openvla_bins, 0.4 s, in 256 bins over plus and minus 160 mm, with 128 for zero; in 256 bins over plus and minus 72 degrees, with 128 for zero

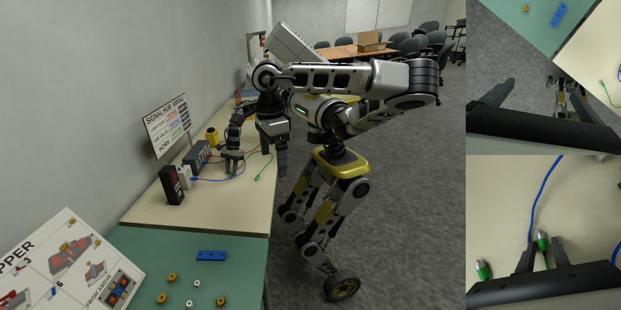R -9 87 1100, -7 98 21, -79 -18 59, 32. L 103 13 575, 14 87 46, -20 -43 88, 110. Base. Camera 599, -14 -87 -46

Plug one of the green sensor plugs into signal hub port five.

128 128 128 128 128 128 0 128 128 128 128 128 128 255 128 128 128
